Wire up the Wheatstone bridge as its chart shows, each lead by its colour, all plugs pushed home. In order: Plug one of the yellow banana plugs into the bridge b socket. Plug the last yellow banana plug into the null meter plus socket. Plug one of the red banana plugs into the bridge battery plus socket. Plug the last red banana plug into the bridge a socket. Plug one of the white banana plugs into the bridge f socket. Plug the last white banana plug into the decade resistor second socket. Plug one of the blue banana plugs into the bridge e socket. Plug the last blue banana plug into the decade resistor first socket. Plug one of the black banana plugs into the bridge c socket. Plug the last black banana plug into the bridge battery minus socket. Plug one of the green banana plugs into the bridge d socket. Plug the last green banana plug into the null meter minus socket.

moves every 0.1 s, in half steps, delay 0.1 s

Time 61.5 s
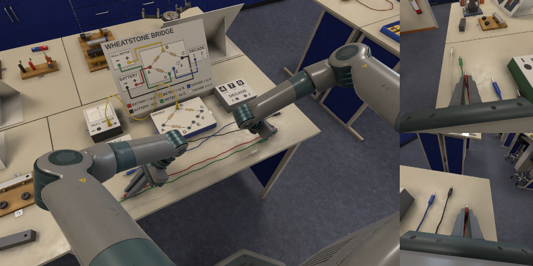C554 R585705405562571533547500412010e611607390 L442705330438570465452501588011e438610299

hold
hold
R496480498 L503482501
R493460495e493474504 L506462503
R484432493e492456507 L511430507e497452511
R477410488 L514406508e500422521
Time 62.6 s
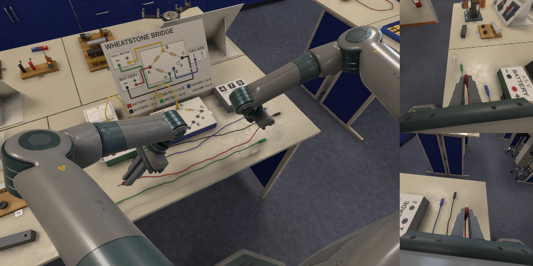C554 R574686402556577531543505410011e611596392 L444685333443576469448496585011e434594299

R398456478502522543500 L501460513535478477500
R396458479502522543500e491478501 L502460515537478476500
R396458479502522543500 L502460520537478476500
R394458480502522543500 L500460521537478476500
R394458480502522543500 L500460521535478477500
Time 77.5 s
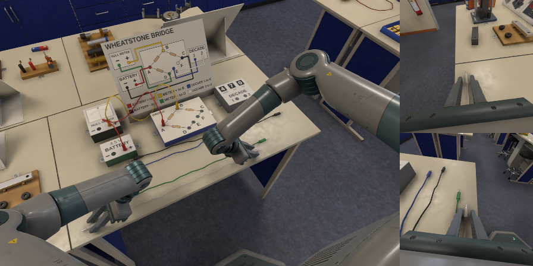C554 R560705377564571530542500409024e582609383 L417705302438570466452500588024e418610268

hold
hold
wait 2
R499480498 L504480500
R496460498 L508458502
R492428498 L517428509
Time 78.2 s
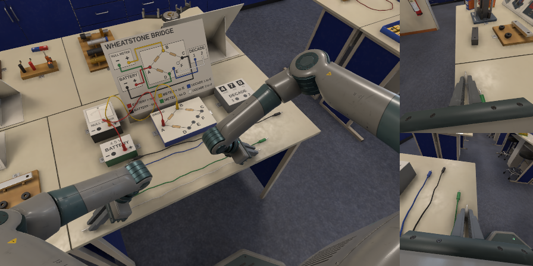C554 R560705377564570530542500409011e582608383 L417705302438570466452500588011e418610268

R493408500501502502500e502438512 L528408516e496454514
R495406507501506509500 L543404531508494498500e501436530
R499416519501510518500 L556414546514490492500e505434536
R502432529502514527500 L571430563524484486500e505444534
R505446534502518536500 L583444577530482480500
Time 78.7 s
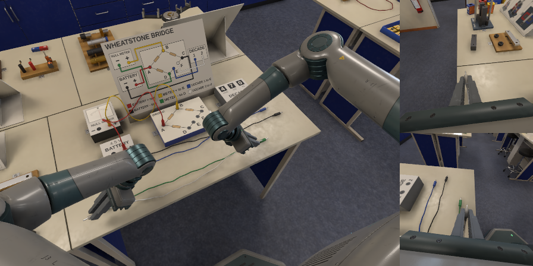C554 R558688379561574528539503408011e585597386 L424688308440574468449497586011e417600270

R508456539502520540500 L590454585534480478500
R509458543503520542500 L595458589535480477500
R511458547503520542500 L596458590535478477500
R511460547503520542500 L597458592537478476500
R510458550504520544500 L595458593537478476500e516488532
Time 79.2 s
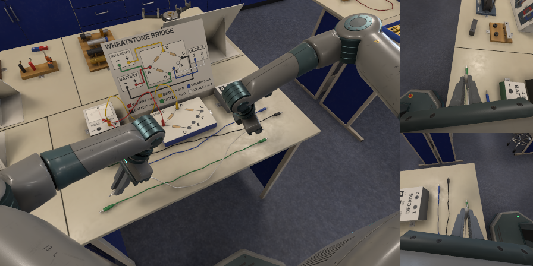C554 R559679387542588523524513404011e605588392 L441679325456587479437486576011e419595276

R510458550504520544500 L596458595537480476500
R510458550504520544500 L596456595537480476500
R510458550503520545500 L596458595537480476500
R508456551503520542500 L593456594537480476500
R508454551503520542500 L593456594537480476500
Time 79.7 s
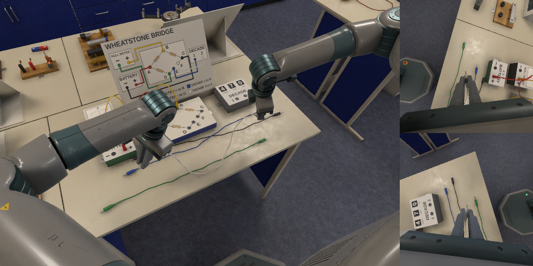C554 R561672396520596521507520402011e628583393 L458672342470595495425480563011e422593283

R508456551503520542500 L593454594537480476500
R508456551504520544500e604496477 L594454596537480476500
R508454551503520545500 L594454596537480476500
R508452551504520544500 L593454594537478476500
R506452552504520544500 L593454594537478476500
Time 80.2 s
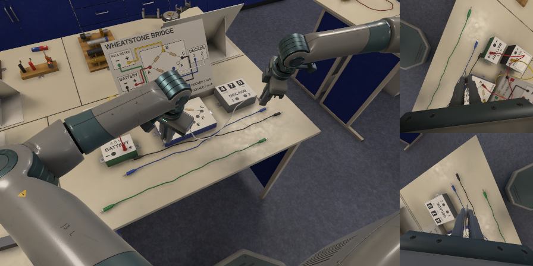C554 R563663408492597522486520403011e650581389 L478662364486597519413479544011e427594290

R506454552504520544500 L591452595537480476500
R506458552504520544500 L590450596537480476500
R505464550503520542500 L589452594537480476500
R502470547503520542500 L582458591539480475500
R499474547503520542500 L574470589538480478500
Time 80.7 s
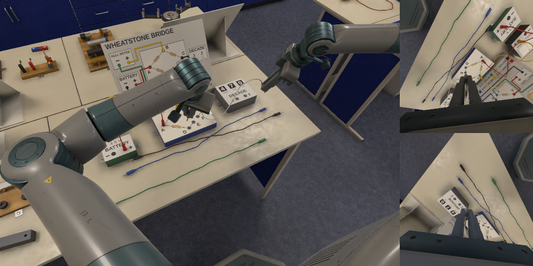C554 R564655418470592526469516406011e667584382 L495654382496592539405484528011e434597299

R498482552503520542500 L561488590538480478500
R493492560504518539500 L549510590535482480500
R489520569504516535500 L527544588531484482500
R481548575503514530500e492538502 L509576585526486485500e530582504
R473572573503512526500 L489600578523488487500e526590492
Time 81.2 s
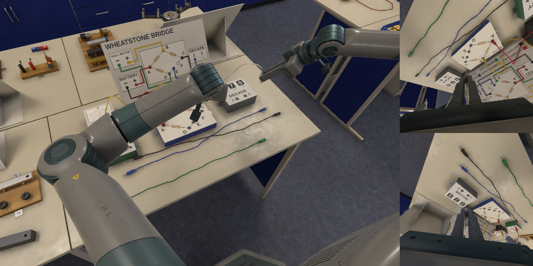C554 R563654431449579533452506412011e676589378 L507655402502580560401494511011e442607305

R468586565503510521500 L478612566519490489500e523588487
R472590551503508517500 L474610552516492491500e520582482
R479588535502506512500 L477604536512494493500
R485584522 L484594521
R493582511 L490588510
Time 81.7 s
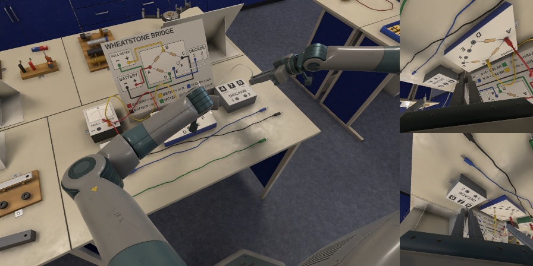C554 R558669442441572537447500415011e671598380 L504674414503573568400500505011e446623303

R495570503 L495572503503500501500
R497554499 L497556499
R498532497 L498534497
hold
hold
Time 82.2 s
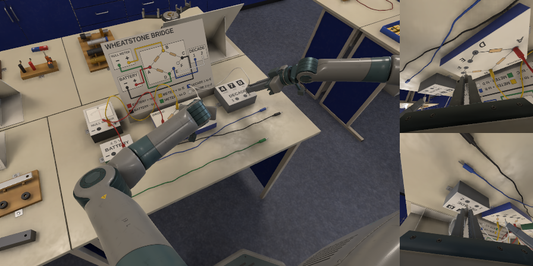C554 R557683444440571538447500416011e668605380 L503688416503571570400500504011e450631301

hold
hold
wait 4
R497496495 L495498496
hold
hold
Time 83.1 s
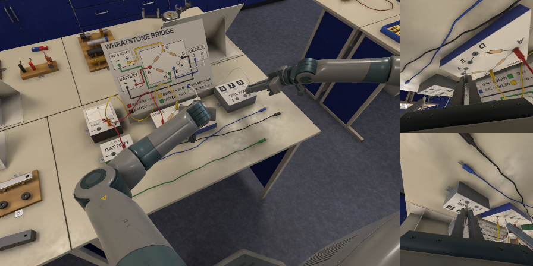C554 R557683444440571538446500416011e667605380 L503688416503571570400500504011e450632300

hold
hold
R497500499 L498500497
R496502500 L496502498
R496506500 L496506498
R497510499 L496510498
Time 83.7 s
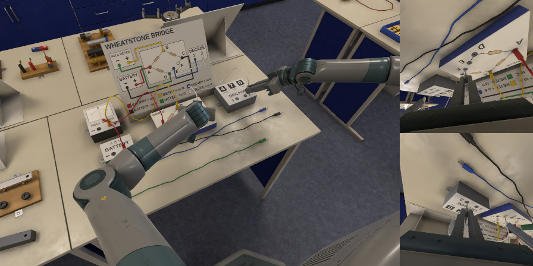C554 R556684444440571538447500415011e667606380 L502689415503571570400500504011e449632300

R499512498 L498512497
R500514496 L499514498
R500514496 L499514498
R500514496 L499514498e505504501
Le504502502
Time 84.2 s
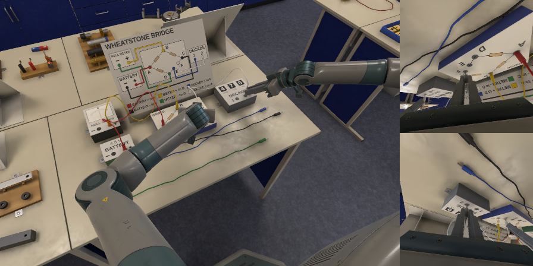C554 R556687444440571538446500416011e666607380 L502691416503571570400500504011e450633300

R498506497 L497508495
hold
hold
hold
R498512497 L498516497
R498522497 L498524497
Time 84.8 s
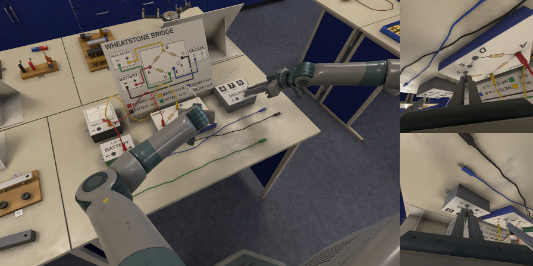C554 R556687444440570538446500416011e666608380 L502692416503571571400500504011e450634300

R498530497 L498532497
R500530496 L497532495
R498530497 L497532495
hold
hold
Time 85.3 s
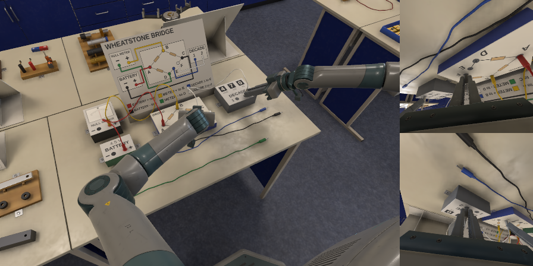C554 R556689444439569539446500416011e665610380 L502694416503570572400500504011e451636299

R500518496 L497520495
R500506496 L498510497
R500496496 L498500497
R498494497 L497496495
hold
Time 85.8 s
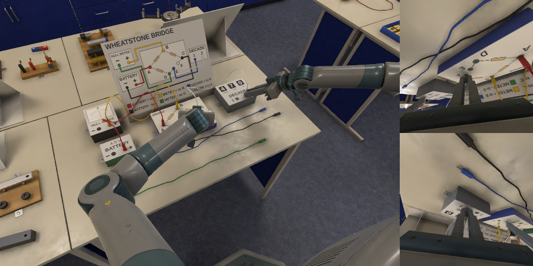C554 R556690444440570538447500415011e665610380 L502695416503570571400500504011e451636299

hold
hold
R500494496500502500513 L497496495500500500513
hold
hold
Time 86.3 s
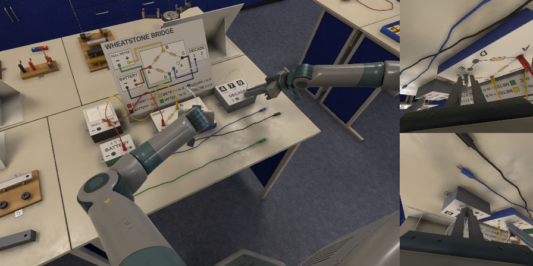C554 R556690445440571538446500416023e665609380 L502695416503571570400500504024e451635299

L501498497
hold
hold
R498498497
hold
hold
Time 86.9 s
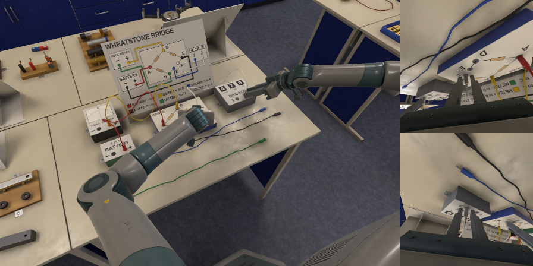C554 R556690444441571538446500416024e666609380 L502695416503571570400500504024e451635299

R509482488e507484500 L499484482
R523468480e524476493 L497468467
R542448469501498497500 L497446446498500501500
R558434460500496493500 L497432430493502504500e456458484
R571420450501490481500 L494420413484508509500e448432490
R576418447499484470500 L488414403474514515500
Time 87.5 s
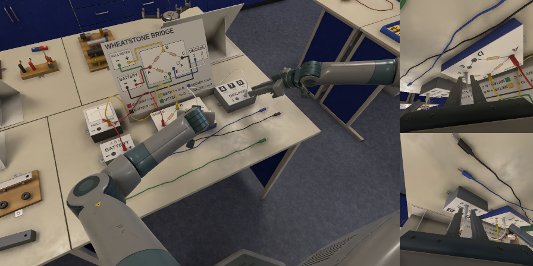C554 R560685442441571538446500416024e672604378 L502689411503571570400500504024e446632296

R563434453499480462500 L476426401467518519500
R545458463496478456500 L462446406462520522500
R527480475496476454500 L449470419460522523500
R514492485496476454500 L440486431460522523500
R510500490496476454500 L433496439460522523500
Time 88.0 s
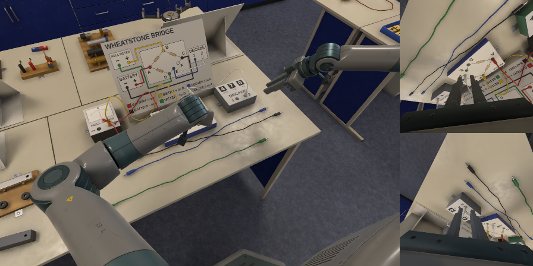C554 R573672433456584531459512410024e677593376 L497675391500584554402490516024e436616295

R507502492497476455500 L428502442460522523500
R508504493499478454500 L425504442460522523500
R506504494499478454500 L423506442460520523500e496454509
R504504495499478454500 L423504442460520523500e496452509
R503506498498478453500e411476537 L422504443460520523500
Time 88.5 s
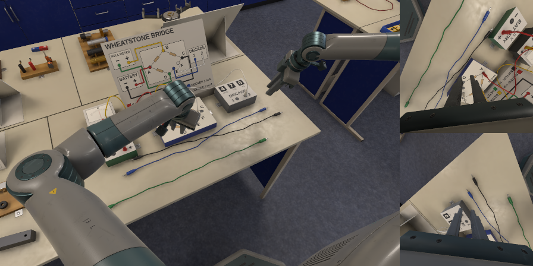C554 R575673432479595525479520404024e666589383 L483676380493595530408482535024e433605295

R502508499498476453500 L422504443460520523500
R500508500499478454500 L421504446460520523500
R499508498499478454500 L421504446460520523500
R502508499499478454500 L423502445462520522500
R502508499499478454500 L422500443462522522500
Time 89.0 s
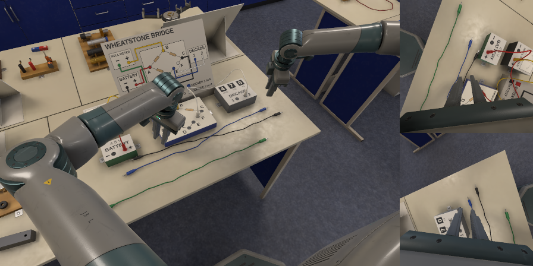C554 R576675432503597522499522403024e649585389 L469677371482598508416480551024e432598297

R503508501499478454500 L423500445463522524500
R503508501499478454500 L424500447461520525500
R503508501499476454500 L428504451461520525500
R503508501497476455500 L433508455461520525500
R503512501497478455500 L439514459463520524500
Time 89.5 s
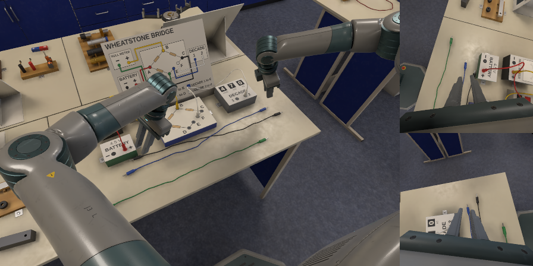C554 R576677433531592524523518404024e631584392 L452678359465592484429484569024e434595298

R501528502498478457500e400522498 L446528462465520523500e529510530
R498548501499480459500 L451546466465518520500
R498570501500480461500 L465566474467518519500
R501582502501482465500 L477578483469516518500
R504576502499484470500 L490574490475514517500
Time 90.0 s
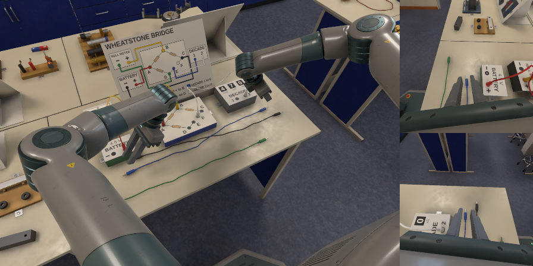C554 R576683433551581529539508408024e612589392 L442683353450581470440493579024e439598304

R504562500501488478500 L494560494482512513500
R503538498501492486500 L498536497
L500518496
hold
hold
